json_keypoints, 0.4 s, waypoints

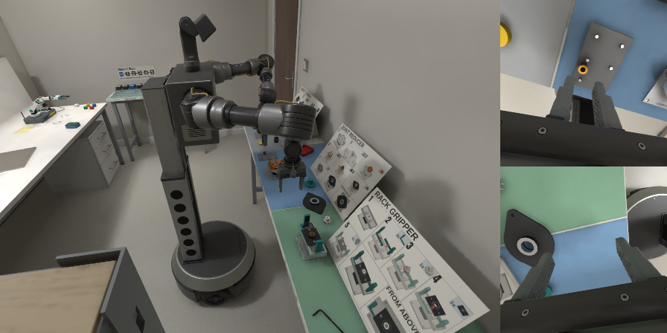R 421 -294 118, 0 0 -100, -100 -3 0, 81. L 386 199 88, 0 0 -100, 14 -99 0, 25. Base. Camera 167 -1154 818, 8 83 -55, 99 -12 -4
{"right": {"points": [420.3, -294.3, 238.1, 471.3, -293.0, 118.3, 369.9, -295.6, 118.0]}, "left": {"points": [386.4, 199.1, 208.3, 389.4, 176.7, 88.3, 383.1, 221.0, 88.3]}, "base": [0.0, 0.0, 0.000]}

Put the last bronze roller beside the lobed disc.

{"right": {"points": [420.6, -295.4, 236.4, 471.4, -293.9, 116.5, 370.1, -296.5, 116.3]}, "left": {"points": [386.8, 199.8, 149.3, 389.9, 177.8, 29.3, 383.5, 222.0, 29.3]}}
